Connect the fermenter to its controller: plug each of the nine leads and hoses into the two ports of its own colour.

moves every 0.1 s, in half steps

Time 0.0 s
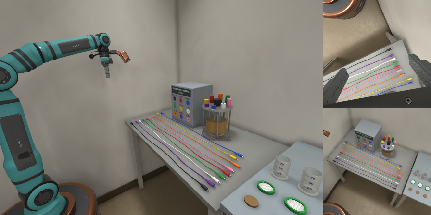C518 R404524509500600500468500595110

R499498496
B502498500
B507492499
B514484497
B522475495
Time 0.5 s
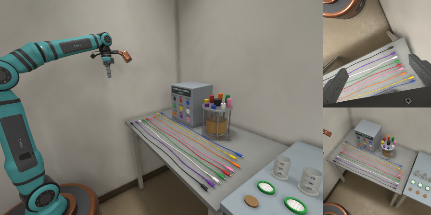C518 R409524506500600500469500595110

B529467494
B534460493
B539455492
B543451491
B545448491
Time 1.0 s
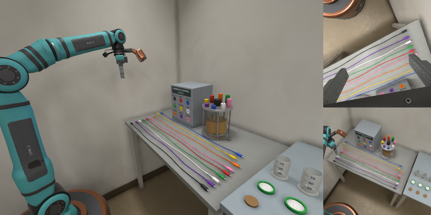C518 R438524489500600500472500596110

B546446491
B547445490
R498496499 B546447490
B543450491
B540454492
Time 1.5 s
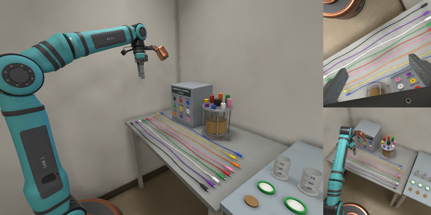C518 R471524466500600500475500597110

B535459493
B530466494
B523473495
B517481496
B509490498
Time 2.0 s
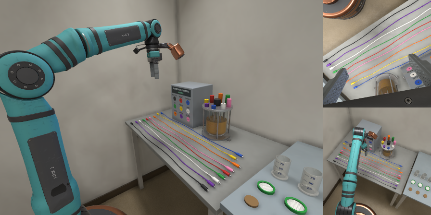C518 R489523453500600500476500597110

hold
hold
hold
hold
hold
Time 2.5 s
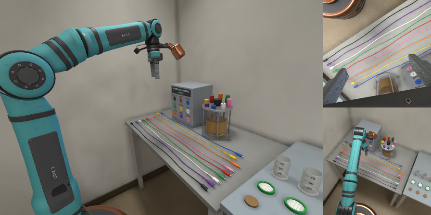C518 R489524453500600500476500597110

hold
hold
R499504498503496497460
R498512501506490492460
R498522501511484486460
R497528503514480483460
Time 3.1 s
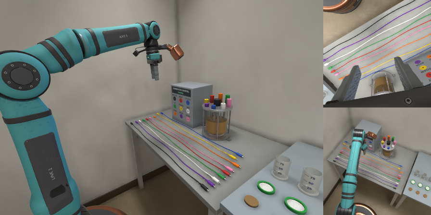C518 R489527454505600504470498595051

R499536504517476480461
R500540506520472477500
R498540507522470477500
R497540505522470477500
R498540507522472477500
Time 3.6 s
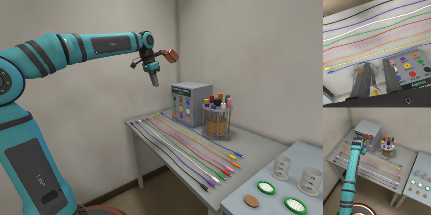C518 R489536456519596521449491585022

R498540507522472475500
R496540507522472475500
R496540507520470475500
R494540508520470477500
R494540508520470477500
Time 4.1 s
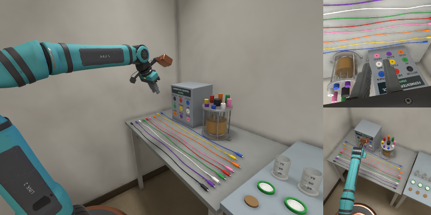C518 R489546458529586541429491570022

R494538508522472477500
R494538508522470477500
R494538508522470477500
R494538508520472477500
R493534506519476480500
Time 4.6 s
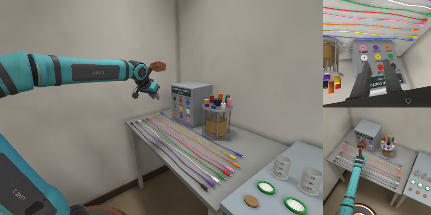C518 R488555460532572561414495551022

R495530504516478483500
R495524504513482486500
R495516504509486489500
hold
R498502501503496497500
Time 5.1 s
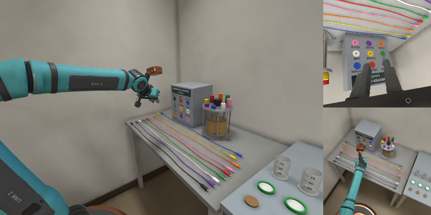C518 R487559461531564570408500540022

hold
hold
R498498499
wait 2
R496496499
R495496497
hold
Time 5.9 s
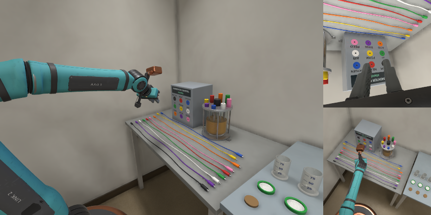C518 R487559461531564570408500540022

hold
hold
R494500521500494500500
R490502543500486500500
R484506572502478499500
R480508587504472501500
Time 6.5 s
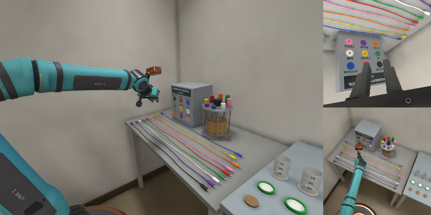C518 R486560467526564572406500533022

R474514604504468501500
R473520614504464501500
R471528621504462501500
R471536621504460501500
R472544617504460501500
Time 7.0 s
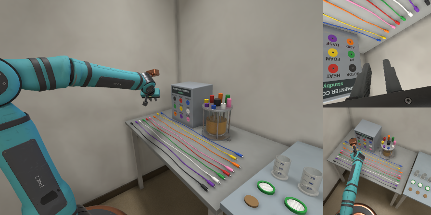C518 R481565490507562578401499510022

R473550612506462500500
R473556608507464502500
R475560605507464502500
R476566601505464503500
R477570599504466501500
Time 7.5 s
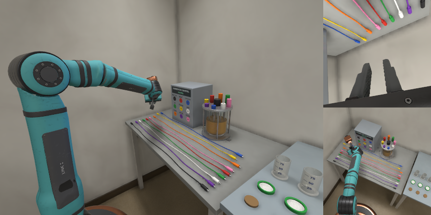C518 R475579518482559578402499478022

R478576594504468501500
R479578592504468501500
R480580587504468501500
R481580583504470501500
R482574572504474501500
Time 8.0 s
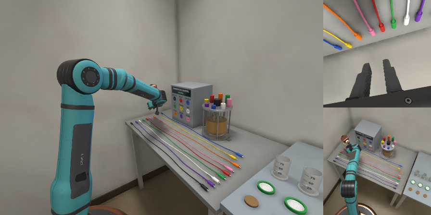C518 R471597539463557573411500455022

R485568561502480501500
R486554544502486501500
R488544529
R491524513
R495508504
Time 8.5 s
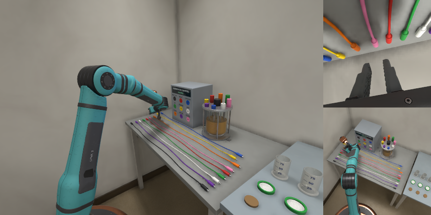C518 R468610549455556570416500446022

R498500499500500500500
R499498498
hold
hold
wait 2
R501494498
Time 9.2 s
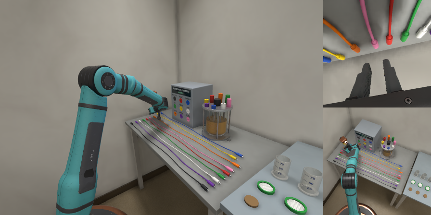C518 R468610549455556570416500446022

hold
hold
hold
R490512507
R480526518500502500500
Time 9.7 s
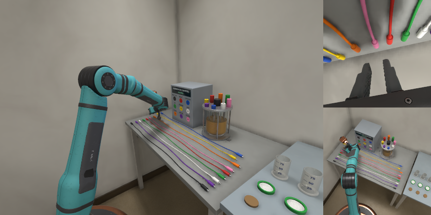C518 R468611550455556570416500446022

R476540526
R478538525
R483532520502502499500
R487528512
R493524506
